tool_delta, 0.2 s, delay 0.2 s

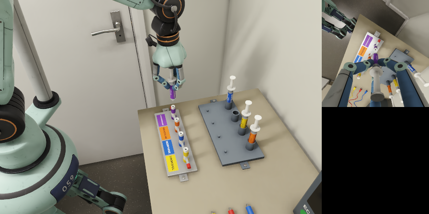R -8 481 584, 1 100 0, 99 -1 16, 11, tips 0 -12 146, 13 7 146, -11 6 146. Base. Camera 650, -6 70 71, 100 9 0

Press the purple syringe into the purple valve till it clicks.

R502499508498501500489t500515491i483489489m517490489
